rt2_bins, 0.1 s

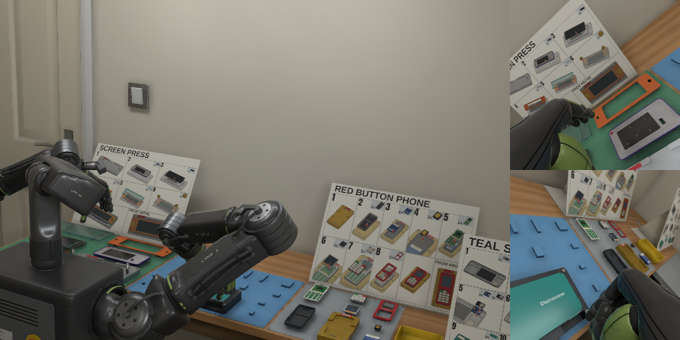R 362 -231 49, 11 1 -99, 53 -84 5, 0, tips 21 44 80, 17 48 124, 6 44 75, -10 40 66, -22 39 60. L 472 235 147, 0 0 -100, -100 0 0, 96, tips 15 12 123, 21 -106 124, 4 -106 125, -13 -107 122, -28 -104 102. Base. Camera -855 -837 726, 89 39 -25, 41 -91 6

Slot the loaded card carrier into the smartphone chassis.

0 128 122 137 128 130 139 255 128 128 128 128 128 128 128 128 128 128 128 128 128 128 128 128 128 128 128 128 128 0 128 128 128 128 128 128 128 128 128 128 128 128 128 128 128 128 128 128
